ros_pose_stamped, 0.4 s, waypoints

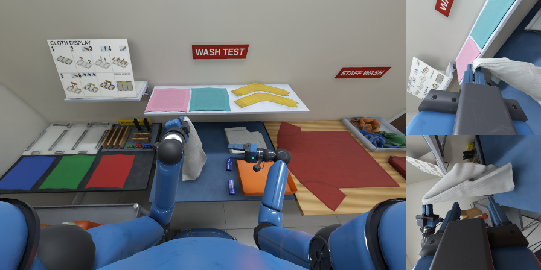R 495 -150 1096, 34 89 -31, -11 -29 -95, 66. L 541 94 1274, 95 -2 -32, -31 -36 -88, 7. Base. Head 0 50. Camera 108 0 1688, 64 0 -77, 0 -100 0
right_pose: {position: {x: 0.4947, y: -0.1497, z: 1.0955}, orientation: {x: -0.795, y: 0.144, z: -0.107, w: 0.579}}
right_gripper: {position: 0.0655}
left_pose: {position: {x: 0.5405, y: 0.0945, z: 1.2739}, orientation: {x: -0.669, y: 0.463, z: -0.483, w: 0.323}}
left_gripper: {position: 0.0070}
base: {forward: 0.0000, left: 0.0000, turn_left: 0.000}
head: {pan: 0.000, tilt: 0.871}

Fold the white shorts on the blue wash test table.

right_pose: {position: {x: 0.4944, y: -0.1498, z: 1.0956}, orientation: {x: -0.795, y: 0.144, z: -0.107, w: 0.579}}
left_pose: {position: {x: 0.5401, y: 0.0944, z: 1.2746}, orientation: {x: -0.669, y: 0.462, z: -0.485, w: 0.323}}
left_gripper: {position: 0.0056}
base: {forward: 0.0001, left: 0.0000, turn_left: 0.000}
